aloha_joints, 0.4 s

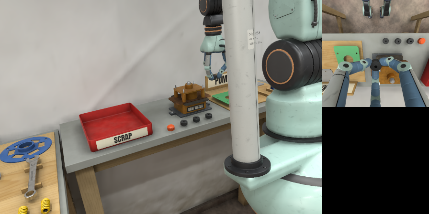R joints 3 1 128 1 45 -63, 330 -16 152, -1 0 -100, 51 86 0, 19, tips 0 -17 146, 16 9 147, -14 8 146. Torso joints 280. Base. Camera -411 515 408, 86 -35 -38, -41 -91 -9
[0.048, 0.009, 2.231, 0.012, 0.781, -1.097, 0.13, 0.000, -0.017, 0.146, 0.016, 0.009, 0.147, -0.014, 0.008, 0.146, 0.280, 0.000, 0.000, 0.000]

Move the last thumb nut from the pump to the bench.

[0.073, -0.013, 2.313, 0.014, 0.720, -0.316, 0.03, 0.000, 0.000, 0.137, -0.008, -0.005, 0.131, 0.008, -0.003, 0.132, 0.280, 0.000, 0.000, 0.000]
